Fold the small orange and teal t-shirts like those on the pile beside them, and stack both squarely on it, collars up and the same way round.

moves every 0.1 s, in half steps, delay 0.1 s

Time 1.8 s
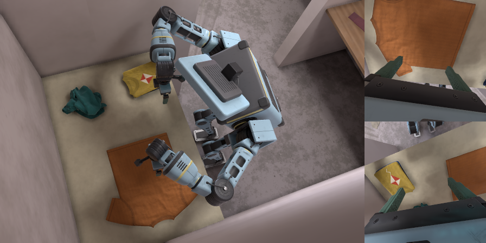C568 R513854428499600500525500403110e512812504 L508866344500600500476500597110e574825304

hold
E509495
E533481
E566462
E599443
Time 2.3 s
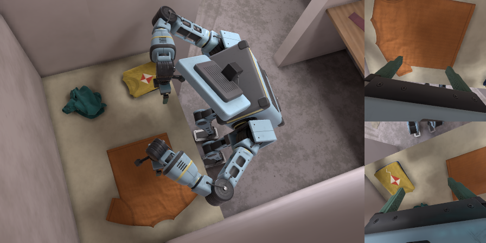C568 R513854428499600500525500403110e512812504 L508866344500600500476500597110e574825304

E623429
E634423
E631425
E612436
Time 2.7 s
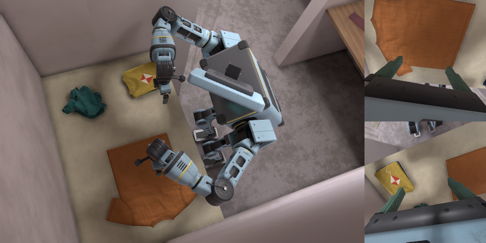C568 R513854428499600500525500403110e512812504 L508866344500600500476500597110e574825304

E581454
hold
hold
hold
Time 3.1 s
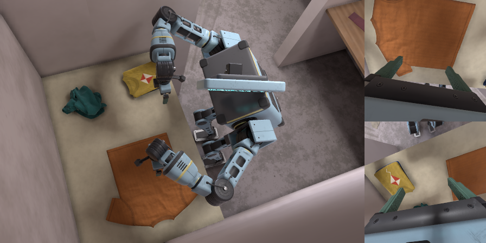C568 R513854428499600500525500403110e512812504 L508866344500600500476500597110e574825304

hold
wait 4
R500502500 L500502500
Re500496500 Le500496500
Re500492502 Le502492500
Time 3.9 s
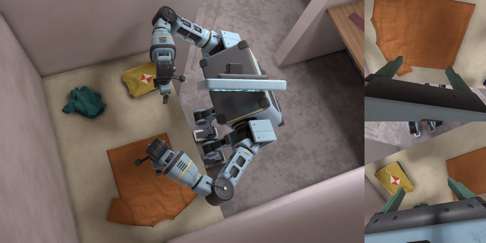C568 R513854428499600500525500403110e512812504 L508867344500600500476500597110e574825304

Re500490502 Le502488500
Re498490502 Le502488498
Re498486502 L500502500e502486498
R498502500e500484502 Le502484498
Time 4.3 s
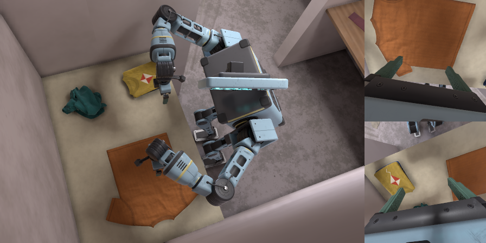C568 R513854428499600500525500403110e512810505 L508867344500600500476500597110e574822304

Re500482502 Le502482500
R500502500e500480502 Le502478500
Re500478502 L500502500e502476500
Re500480502 Le502476500
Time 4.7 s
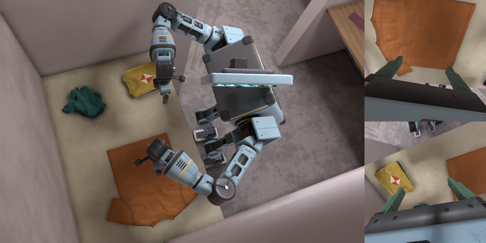C568 R513854428499600500526500403110e512805505 L508867344500600500476500597110e575817304

Re500480502 Le502478500
R500502500e500478500 L500502500e502476502
R500502500e502474500 Le502470504
Re504472500 Le502468506
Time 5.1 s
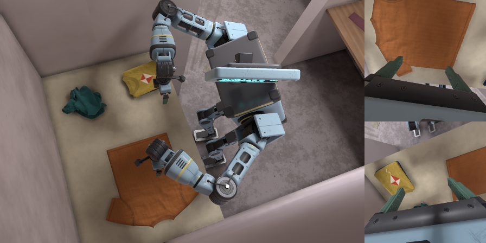C568 R513854428499600500526500403110e512800506 L508867344500600500476500597110e575811305

Re504472500 Le502472506
Re506472498 L500502500e502470508
Re508468498 Le502466510
R498502500e510472498 Le502470510
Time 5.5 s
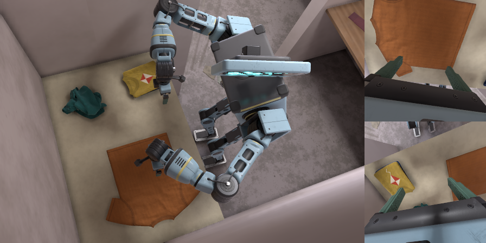C568 R513854428499600500526500403110e513795505 L508867344500600500476500597110e575806306

Re510474496 Le502472512
Re514472497 L500498500500500500500e503470514
Re516470495 Le503470518
R500498500e520468495 Le505468520
